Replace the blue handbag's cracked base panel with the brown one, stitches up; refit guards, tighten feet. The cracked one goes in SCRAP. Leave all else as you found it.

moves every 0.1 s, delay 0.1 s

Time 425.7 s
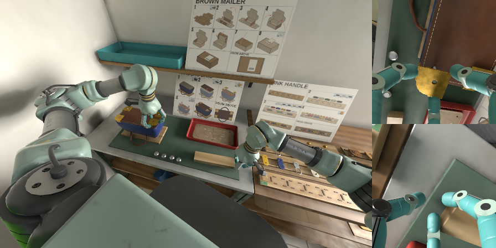C547 R563645318500600500404500527026t500479647i518510646m482510646e610579266 L457610359494599510450488586047t500532647i528484647m473485647e395564331

L499509499
L500507498
L501504498
hold
L500500499
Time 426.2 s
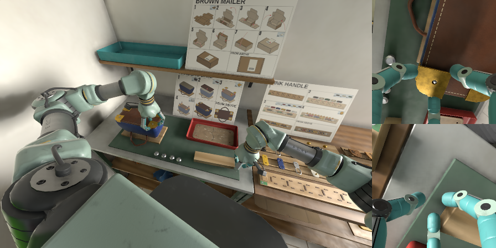C547 R563645318500600500404500527026t500479647i518510646m482510646e610579266 L456615360494599510449488585047t500532647i528484647m473485647e394565330

hold
hold
hold
R501499498502500506500 Lt500496499i495504499m504503499
R501499498504500512500 Lt500499500i499500500m501500500
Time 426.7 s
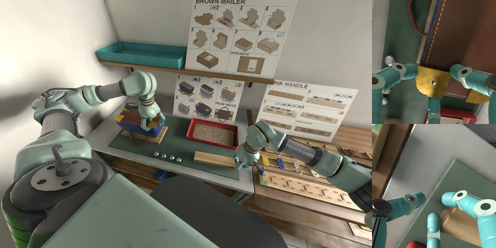C547 R562644318499600500404499527026t500479647i518510646m482510646e610579265 L456615360494599511449488585048t500532647i528484647m473484647e394565330

R502499498505500518500 L501496498t500501500i501499500m499499500
R502499498505500519500 L501493498t500503500i502499500m498499500
R499498499504500514500 L501487498t500504500i503499500m497498500
R495498501 L500480497500499500500t500506500i505497500m494497500
R490498502 L501474489499496499500t500504500
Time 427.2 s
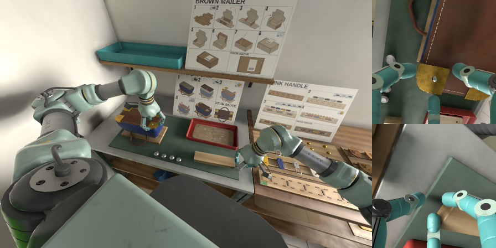C547 R562644318479598506406478526026t500479647i518510646m482510646e614586257 L456612360494599510449488585057t500537647i531482647m469482647e394564330

R488499502 L502471478499491498500t500494500i495503500m505503500
R488499502i500501501 L505477460498485497500t500487500i490506500m510506500
R490499501 L507487446498479496500t500496499i498501499m502501499
R496496499i500502501 L507506441497475496500t500495499i493504498m507504498
R502492498 L506524446496473495500t500496500i496502500m504502500
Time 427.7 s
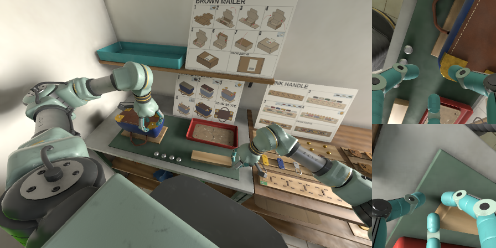C547 R558644319479597506406478526025t500479647i518509647m482510646e613586259 L457605348496600508435491576046t500531646i527484647m473484647e392560330

R506481497 L504543462495472496500t500496499i495503499m505503499
R507469497t500496500i504503500m496503500 L502555478495472496500t500494499i493504498m507504498
R508453496499502499500t500488500i511506500m489507500 L501562490496474496500t500499500i499501500m502501500
R510442492499503498500t500480500i518510500m482511500 L501562496497478497500t500497499i496502499m504502499
R516436484498504497500t500476500i522512500m478513501 L500555498498486498500t500502501i503498501m497498501
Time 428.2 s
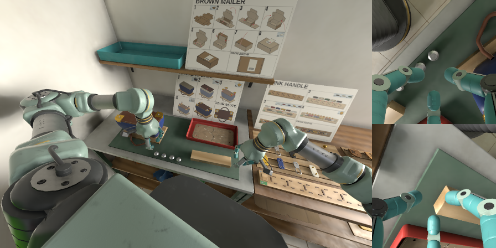C547 R560635318479598506406478527041t500471647i524514647m476514646e615582259 L459624336499600501412499547031t500525646i520488645m480488646e389563327

R522438474498504497500t500474499i524513499m476514500 L500545498
R530445463498505496500t500474500i524514500m476514500 L500529498
R534452454498505496500t500477500i524514499m476514499
R537458449498505496500t500479500i522513499m478513499
R538461447497505496500
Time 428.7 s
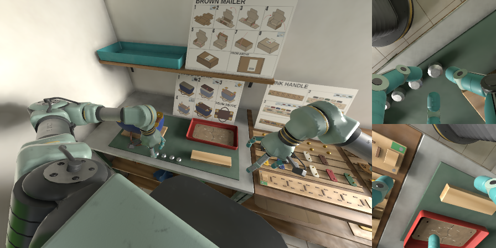C547 R570612307484599505407484533123t500431647i560535647m440535647e623566253 L459638335500600499408501539036t500526647i523487646m478487646e390569325

R539462447497505496500t500492500
R539462447497505496500t500495500i502501500
R539463447498505496500
R539463447498505496500
R538463447498505496500
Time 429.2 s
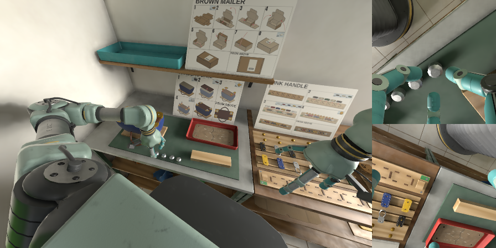C547 R585598286490599503409490540142t500418647i571541646m429541646e633555233 L458638336500600500408501539036t500526647i523487646m478487646e389569325

R538462447498505496500
R538462447498505496500
R538462447498505496500
R538463448498505496500
R536465450498505496500
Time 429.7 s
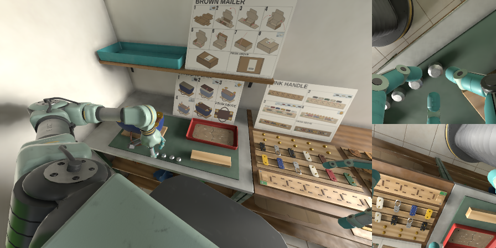C547 R600583266496600502412495546142t500418647i571541646m429541646e637545209 L458638336500600500408500539036t500526647i523487646m478487646e389569326

R531470457499505496500
R524476465499504497500
R514484478
hold
R502496496
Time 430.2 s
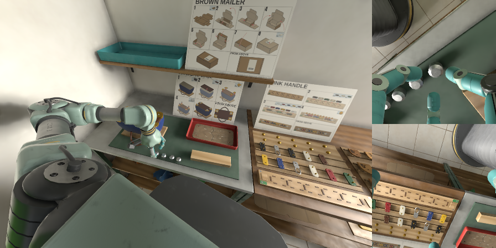C547 R611573252499600501414499551142t500418647i571541646m429541646e635541191 L458638336500600500408500539036t500526647i523487646m478487646e389570326

hold
hold
hold
L499506500
L499514501t500496500i498501501m503502501
L499522501t500495500i497502501
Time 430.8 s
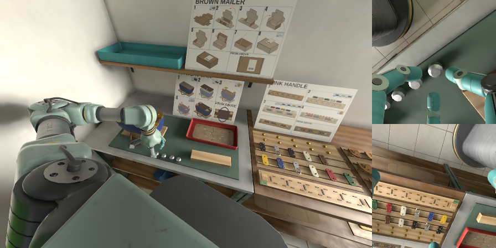C547 R611573251500600500414500551142t500418647i571541646m429541646e635540190 L458639336500600500408500539036t500526647i523487646m478487646e389570326

L499523500t500495500i496502500m504502500
L500517499t500495500i495503500m505503500
Lt500495500i495503500m505503500
Lt500495500i496503500m505503500
Lt500501500i495503500m503502500
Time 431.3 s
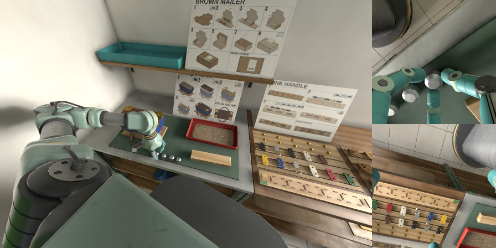C547 R611573251500600500414500551142t500418647i571541646m429541646e635540190 L458646336500600500408500539023t500519647i518490647m483490647e390573326

Lt500497499i495503498m505503498
Lt500493497i491505495m510506495
L499495500t500488494i487507492m514508492
L499487500i486507492m514508492
L499475500
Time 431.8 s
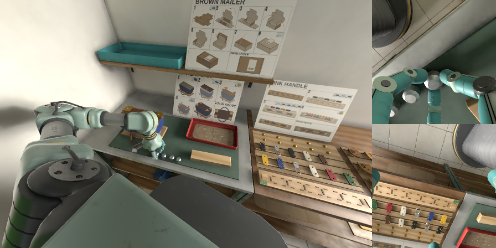C547 R611573251500600500414500551142t500418647i571541646m429541646e635540190 L458646336500600500408500539019t500517646i516491646m484492647e390573326

L500463499i487508493
L500454499501495500500t500490496m514507492
L500448499500486500500
L499448499500474500500
L500450499500461500500
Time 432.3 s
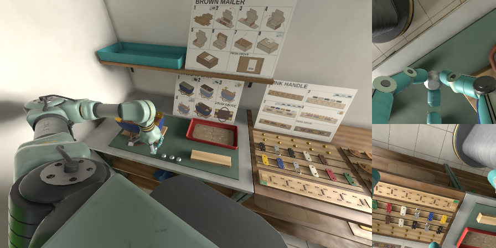C547 R611573251500600500414500551142t500418647i571541646m429541646e635540190 L458631336500600500405500532019t500517646i516491646m485492646e389567326

L500454500500451500500
L500457501500445500500
L499459505500443500500
L499461511500443500500
L499466519500443500500
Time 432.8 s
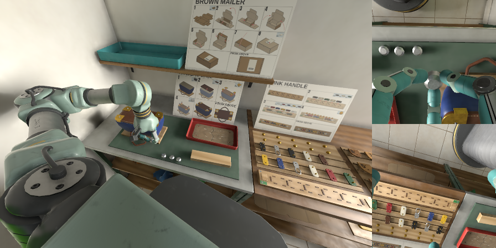C547 R611573251500600500414500551142t500418647i571541646m429541646e635540190 L458613337500600501406500467019t500517646i516491646m485492646e389560327

L500473526500443500500
L500482533500442500500
L500489537500442500500
L499495539500443500500
L499497540500443500500
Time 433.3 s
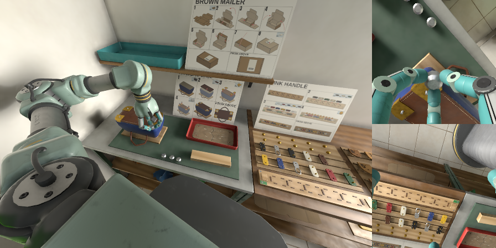C547 R611573251500600500414500551142t500418647i571541646m429541646e635540190 L459605350500600500464500407019t500517646i516491646m485492646e392556330

L499498540501443500500
L500498540501443500500
L500499540501443500500
L500499541501443500500
L499502539500444500500
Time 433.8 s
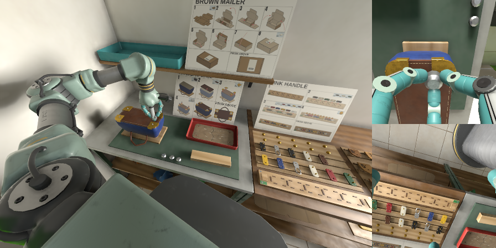C547 R611573251500600500414500551142t500418647i571541646m429541646e635540190 L459605365500600500532500405019t500517646i516491646m485492646e396556333

L499506535500445500500
L499508527501455500500
L499506516501471500500
hold
hold
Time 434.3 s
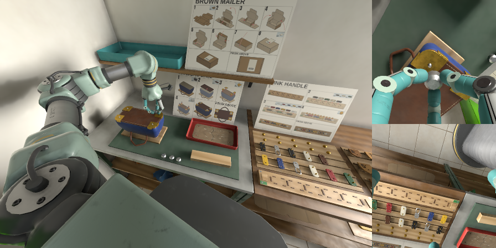C547 R611573251500600500414500551142t500418647i571541646m429541646e635540190 L459607377499600500581500441019t500517646i516491646m485492646e401555337

hold
hold
L503503501500496500500
L505508504500492500500
L505511504500490500500
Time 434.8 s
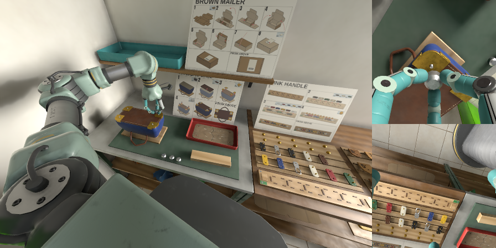C547 R611573251500600500414500551142t500418647i571541646m429541646e635540190 L459608377500600500583500444019t500517646i516491646m485492646e401555337

L503512503
L502510501500496500500
L500508500
L500504499
hold
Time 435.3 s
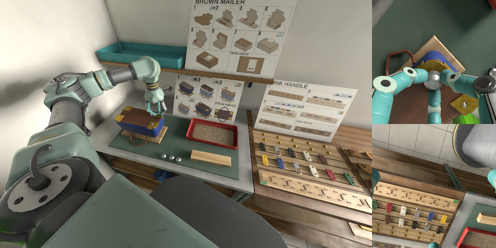C547 R611573251500600500414500551142t500418647i571541646m429541646e635540190 L460612379499600500587500451019t500517646i516491646m485492646e403557338

Lt500489495m512507494
hold
hold
L499499499500524500500t500488494i485509491m515508492
L499499499500548500500i484509491m515509492
L499499499500569500500t500487494
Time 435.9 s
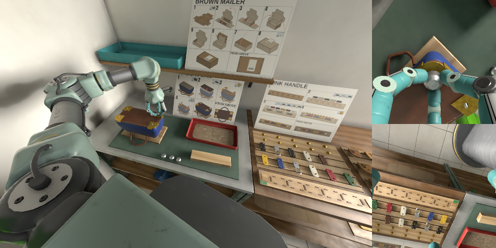C547 R611573251500600500414500551142t500418647i571541646m429541646e635540190 L460613379500600500582500443019t500517646i516491646m485492646e403557338

L500499498500577500500
L500499498500579500500
L500499499500580500500
L500499499500580500500
L500499499500580500500t500488494i485511491m517508491e504514501
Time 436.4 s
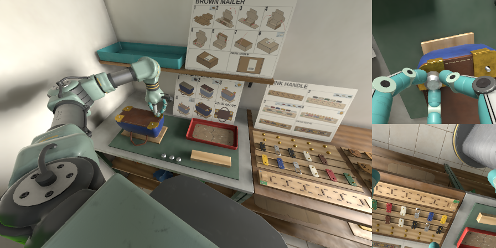C547 R611573251500600500414500551142t500418647i571541646m429541646e635540190 L460613379500600500493500400019t500516646i515490646m484492647e403560338

L500499499500580500500
L500499499500580500500
L500499499500580500500
L500499498500580500500
L500499498500580500500
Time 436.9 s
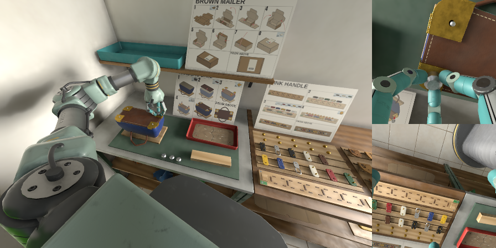C547 R611573251500600500414500551142t500418647i571541646m429541646e635540190 L460613379500600501409500459019t500516646i515491646m484492647e403565338

L500499498500581500500e506515501
L501499498500581500500
L501499498500580500500
L500499498500580500500i486511492m518507491e509519501
L500499498500580500500
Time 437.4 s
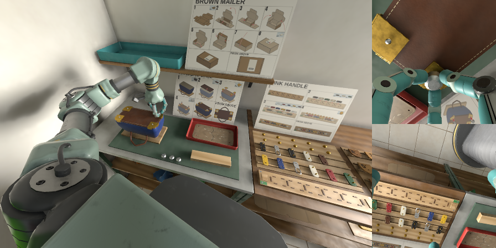C547 R611573251500600500414500551142t500418647i571541646m429541646e635540190 L460613379501600500428500570019t500517646i515491646m484492647e405571337

L500499498500580500500
L500499498500580500500
L500499498500579500500e512518502
L500499498500578500500
L500499498500577501500e508509502
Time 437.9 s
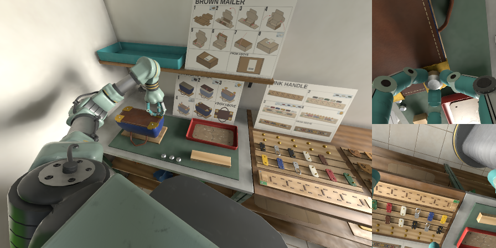C547 R611573251500600500414500551142t500418647i571541646m429541646e635540190 L460613379501600500517500599019t500517646i516492646m485492646e407577337

L499499498500577501500e505503502
L499499498500576500500e502500501
L499499498500576500500
L499499498500576500500
L499500499500577500500
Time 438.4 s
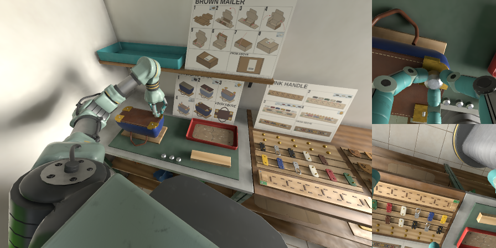C547 R611573251500600500414500551142t500418647i571541646m429541646e635540190 L460613379500600499593500536019t500517646i516492646m486492646e409579338

L499499499500578500500i484508491m515507492
L500499498500570500500
L500499498500548500500
hold
L500499499500509500500
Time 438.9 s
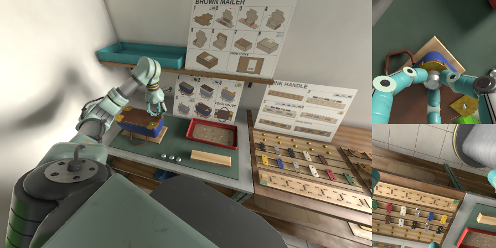C547 R611573251500600500414500551142t500418647i571541646m429541646e635540190 L460613378499600500586500449019t500516646i516491646m486491646e411584337

hold
hold
hold
Lt500491496i488507494m511506494
L499498498500496499500t500498499i496502499m503502499
L499498499500476499500t500501500i501500500m499500500e496492501
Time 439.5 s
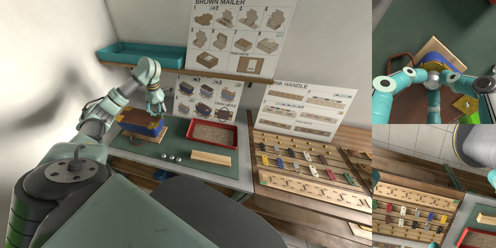C547 R611573251500600500414500551142t500418647i571541646m429541646e635540190 L460613379499600500584500445019t500517646i516491646m485491647e412584338

L498498500500453499500t500502500i502499500m498499500
L499498500500434500500t500503500i502498500m497499500
L499498500500426500500t500504500i503497500m496498500e489475502
L499498500500423500500t500506500m495498500
L499498500501423500500
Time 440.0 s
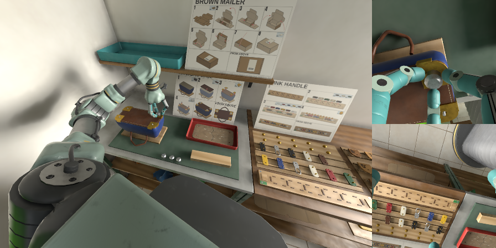C547 R611573251500600500414500551142t500418647i571541646m429541646e635540190 L460613379500600499598500521030t500522646i521488647m481488647e407576338

L499498499501422500500
L499498499501422500500
L500499499500422500500
L500499499500422500500
L500499499500422500500
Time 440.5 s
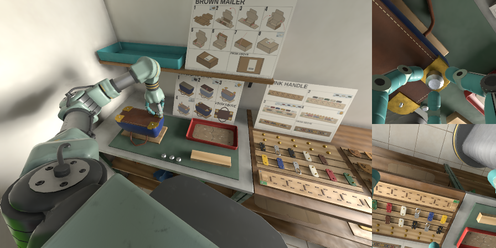C547 R611573251500600500414500551142t500418647i571541646m429541646e635540190 L460613379500600500540500592034t500525646i522488647m478488647e405570338

L499499499500422500500
L499498499500422500500
L499498499500422500500
L500498499500422500500
L500499499500422500500
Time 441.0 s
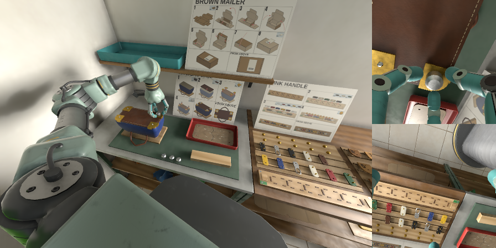C547 R611573251500600500414500551142t500418647i571541646m429541646e635540190 L460613379500600500440500580034t500525646i522488647m478488647e403564338

L500499499501422500500
L500499499501422500500
L500498499500422500500
L499499499500422500500
L499498499500422500500
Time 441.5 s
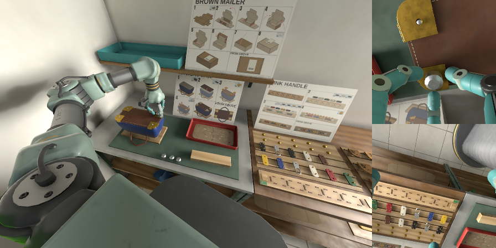C547 R611573251500600500414500551142t500418647i571541646m429541646e635540190 L460613379500600500403500476034t500525646i522488647m478488647e403559338

L499499499500422500500
L500498499500422500500
L500499499500422500500
L500498499500422500500
L500499499501421500500
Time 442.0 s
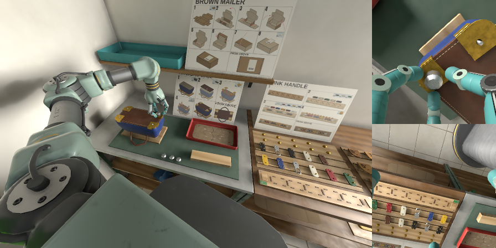C547 R611573251500600500414500551142t500418647i571541646m429541646e635540190 L460613379500600500463500407034t500525646i522488647m478488647e403556338

L500499499501421500500
L499499498500422500500
L499498499500422500500
L499498499500426500500
L500498499500445500500
